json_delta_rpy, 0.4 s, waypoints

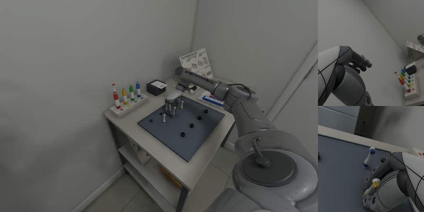R 602 -452 30, -23 5 -97, 12 99 2, 9, tips 16 35 134, 26 60 136, 7 61 135, -11 43 71. L 561 225 369, 42 -51 -75, -44 61 -66, 104, tips 9 10 133, 25 -112 135, 6 -113 135, -11 -113 131. Base. Head -32 37. Camera 129 -47 557, 67 -42 -61, -53 -85 0

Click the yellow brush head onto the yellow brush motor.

{"right": {"position": {"x": 0.6, "y": -0.1, "z": 23.0}, "grip": 0.00, "thumb": {"thumb_x": 2.1, "thumb_y": 17.9, "thumb_z": -6.0}, "index": {"index_x": -2.5, "index_y": -7.8, "index_z": -3.1}, "middle": {"middle_x": -0.5, "middle_y": -11.2, "middle_z": -3.3}, "ring": {"ring_x": 0.0, "ring_y": 0.0, "ring_z": -4.1}}, "left": {"position": {"x": -0.1, "y": 0.0, "z": 0.1}, "thumb": {"thumb_x": 0.0, "thumb_y": -0.1, "thumb_z": 0.0}, "index": {"index_x": 0.0, "index_y": -0.1, "index_z": 0.0}, "middle": {"middle_x": 0.0, "middle_y": 0.1, "middle_z": 0.0}}, "head": {"pan": 0.1, "tilt": 0.0}}
